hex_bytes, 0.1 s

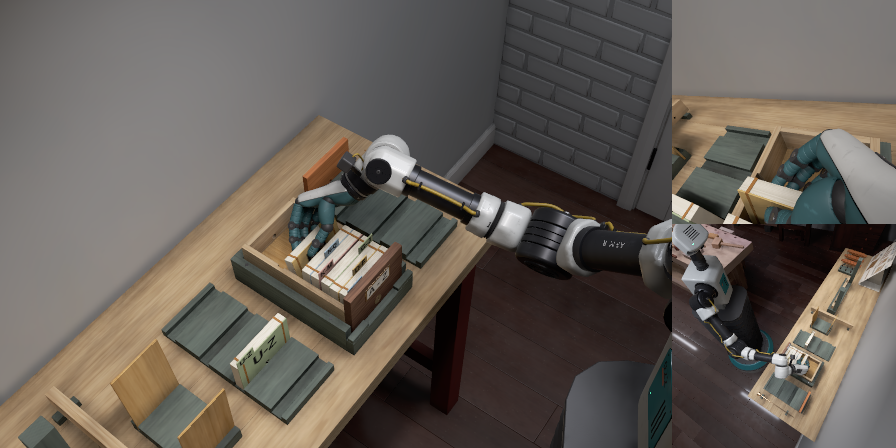R -123 1147 881, -31 65 -69, -84 16 53, 14, tips 15 29 124, 21 59 126, 4 58 125, -13 55 122, -28 55 109. Base. Camera 2123, -4 78 63, 100 6 0

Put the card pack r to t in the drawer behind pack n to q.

7FA7FD80F800800800FFF7FA75985980786D8337FA82C8187FF829816800800800800800800
